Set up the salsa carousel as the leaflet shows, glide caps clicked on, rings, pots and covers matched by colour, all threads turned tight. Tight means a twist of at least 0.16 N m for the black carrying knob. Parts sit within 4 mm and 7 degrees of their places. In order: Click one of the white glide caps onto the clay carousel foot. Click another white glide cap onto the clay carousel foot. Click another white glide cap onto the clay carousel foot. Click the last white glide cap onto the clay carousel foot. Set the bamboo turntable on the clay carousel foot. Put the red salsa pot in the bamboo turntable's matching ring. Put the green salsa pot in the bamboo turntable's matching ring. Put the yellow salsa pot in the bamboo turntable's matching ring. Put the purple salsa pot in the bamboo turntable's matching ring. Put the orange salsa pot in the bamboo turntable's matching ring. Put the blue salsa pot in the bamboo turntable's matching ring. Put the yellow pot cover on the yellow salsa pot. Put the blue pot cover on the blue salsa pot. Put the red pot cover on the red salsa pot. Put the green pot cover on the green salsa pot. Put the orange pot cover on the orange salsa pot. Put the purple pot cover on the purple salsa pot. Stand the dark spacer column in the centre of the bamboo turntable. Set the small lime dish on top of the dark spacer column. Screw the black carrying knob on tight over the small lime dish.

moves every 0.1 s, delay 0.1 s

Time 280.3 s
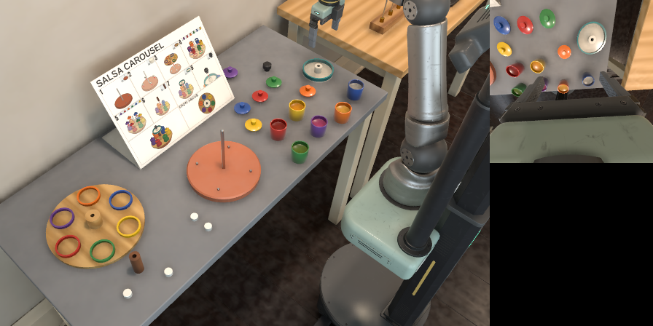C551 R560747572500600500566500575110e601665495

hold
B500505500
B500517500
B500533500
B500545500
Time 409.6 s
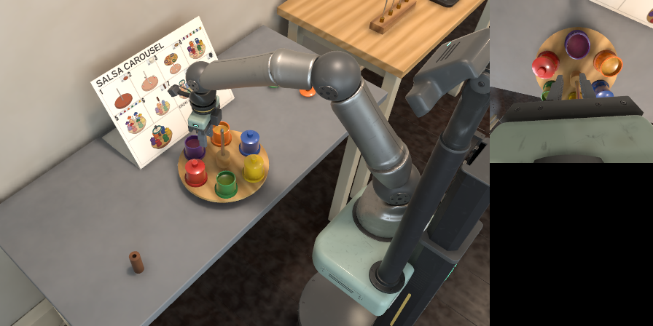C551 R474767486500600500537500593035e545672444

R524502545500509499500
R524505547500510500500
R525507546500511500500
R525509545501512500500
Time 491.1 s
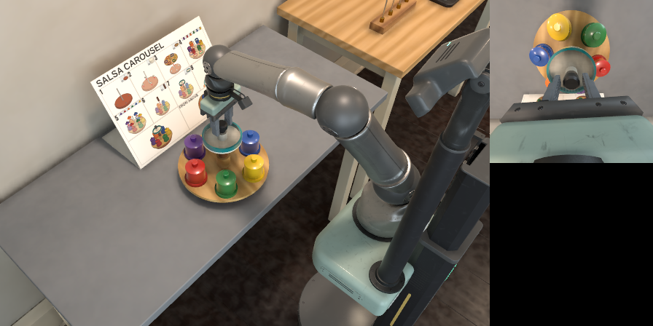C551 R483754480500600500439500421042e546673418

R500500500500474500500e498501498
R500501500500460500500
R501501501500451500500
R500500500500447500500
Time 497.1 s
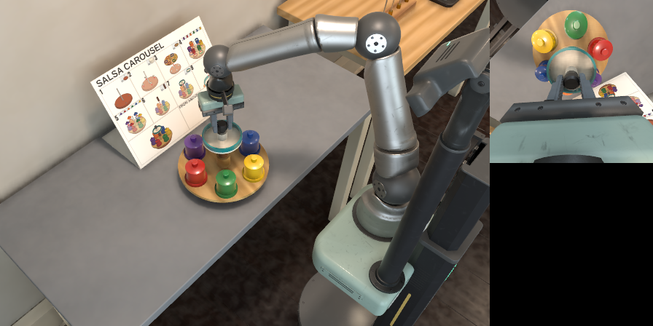C551 R483754480500600500400500497030e568667467

R501500500500554500500
R501500500500553499500
R501500500500553499500
R501500500500553500500
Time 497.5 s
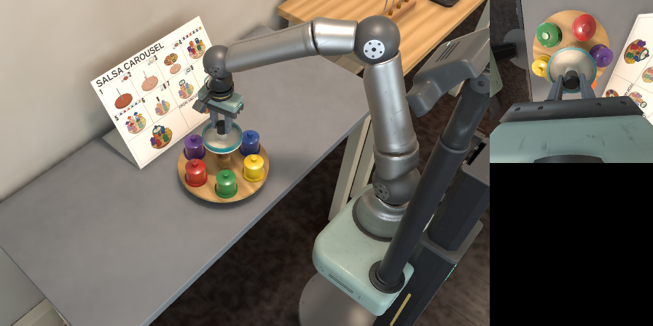C551 R483754480500600500423500564030e567666462

R501500500499554500500
R501500500499554500500
R502500500500553500500
R502500500500553500500
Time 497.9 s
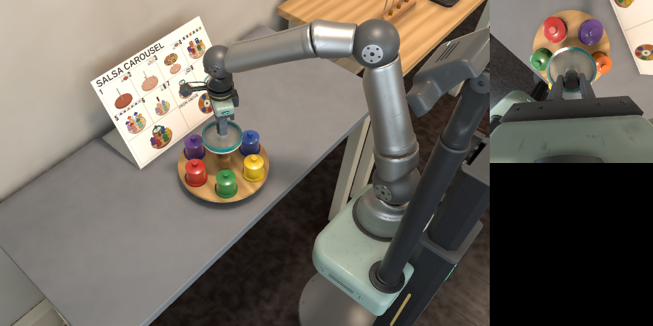C551 R483754480500600500494500600030e566665459

R502500500499554500500
R502500500499553500500
R502500499499553500500
R501500499499554500500
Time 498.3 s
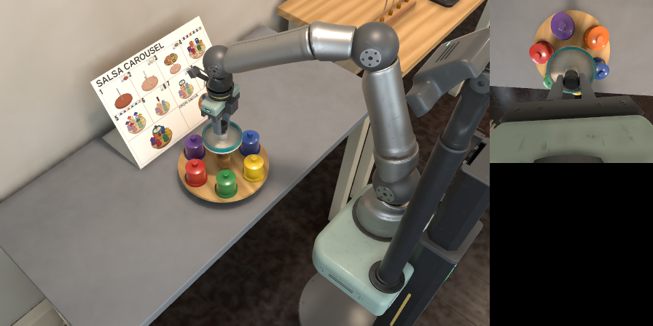C551 R483754480500600500569500572030e565665456

R501500499499554500500
R501500499500553500500
R501500499500553500500
R501500499499553500500
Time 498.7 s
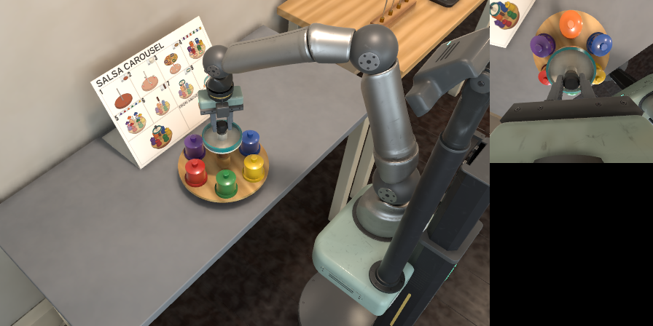C551 R483754480500600500600500498030e564664453

R501500499500553500500
R501500499500553500500
R501500499500554501500
R500500499500554500500
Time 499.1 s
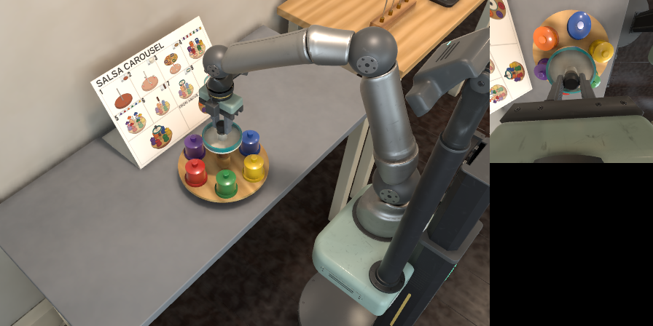C551 R483754480500600500558500419030e563664451

R500500499500553500500
R500500499500550501500
R500500500500543500500
R501500500500532500500
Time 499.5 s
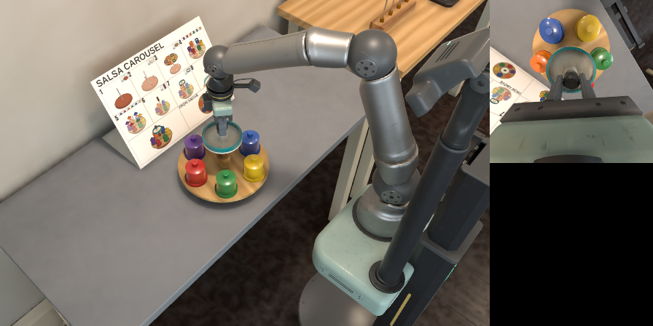C551 R483754480500600500495500400031e562664449

R500500500500516500500
hold
hold
R500500500500503500522
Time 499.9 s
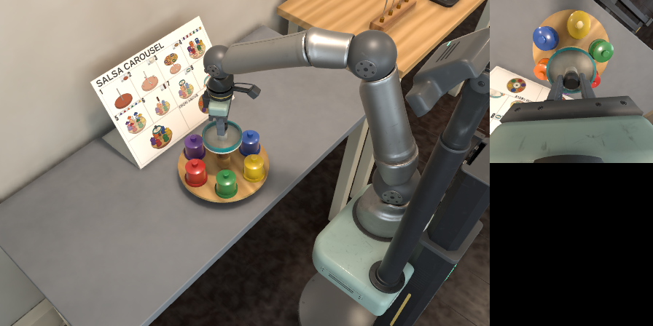C551 R483754480500600500488500401030e562664449

hold
hold
hold
R500497500
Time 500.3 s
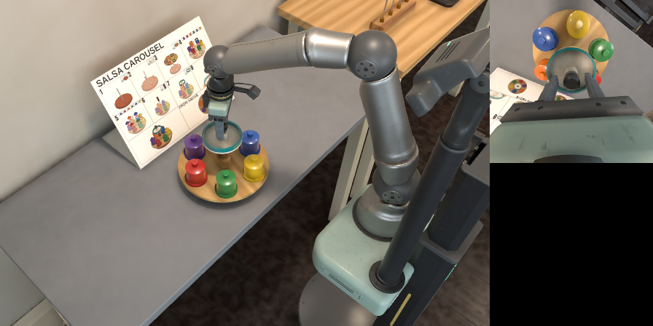C551 R483754480500600500486500401052e562664449

R500489500
R503478498500500500518
R509467496
R518463493
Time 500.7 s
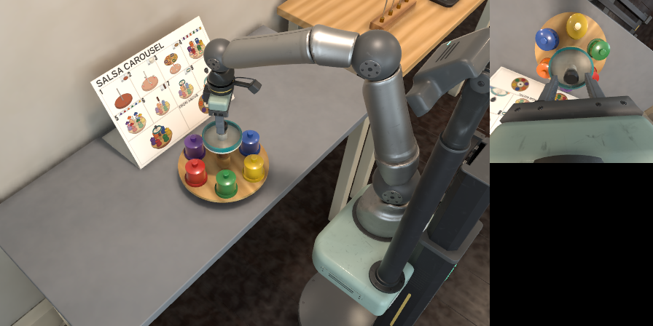C551 R485745479500600500485500401070e567663447

R529468488
R534477486
R528485489
R516492493
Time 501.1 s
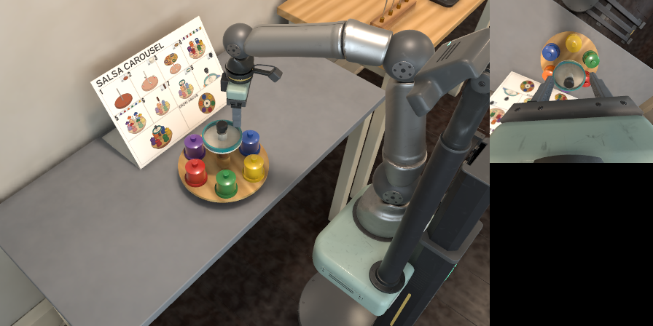C551 R498734474499600500485500401070e581659442

R507497497
hold
hold
hold
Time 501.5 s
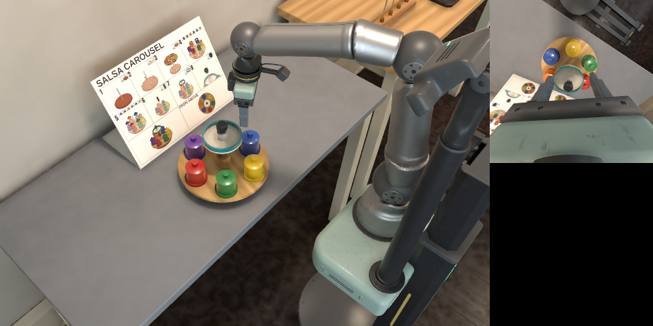C551 R500733474500600500485500401070e583659441

hold
hold
hold
hold
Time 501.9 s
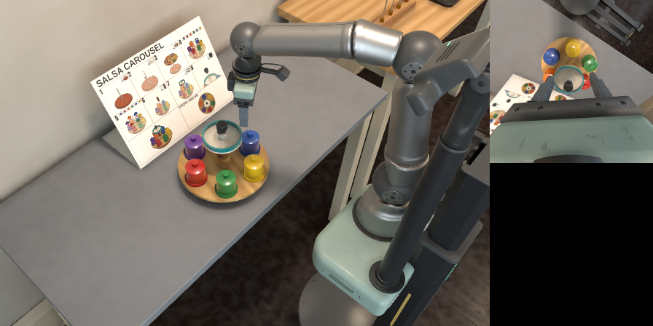C551 R500733474500600500485500401070e583659441

hold
hold
hold
hold
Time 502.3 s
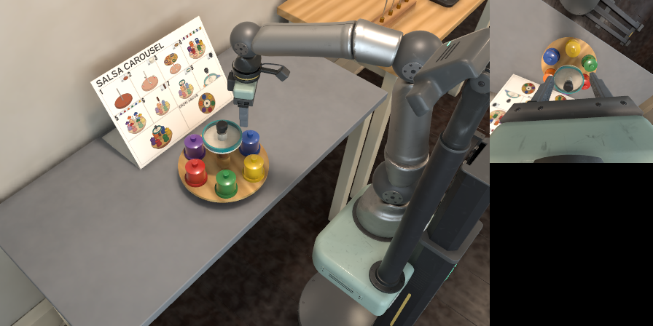C551 R500733474500600500485500401070e583659441

done
